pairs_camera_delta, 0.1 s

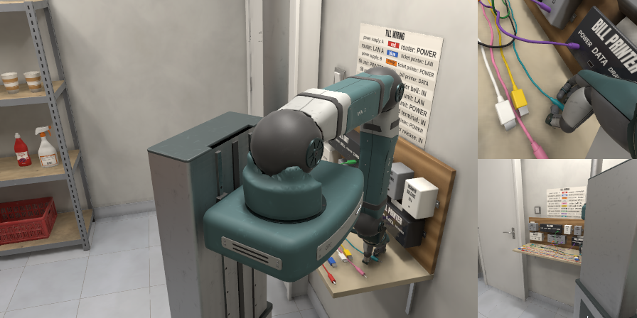R 404 307 1196, -1 89 46, 73 -31 61, 9, tips 18 30 106, 18 64 108, 6 43 74. Base. Camera 1664, -3 -91 -41

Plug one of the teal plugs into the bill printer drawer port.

position x=+0 y=+0 z=+0 grip=-7 thumb thumb_x=-1 thumb_y=+5 thumb_z=+0 index index_x=+0 index_y=-5 index_z=+0 middle middle_x=+0 middle_y=+0 middle_z=+0 | base forward=+0 left=+0 turn_left=+0.0
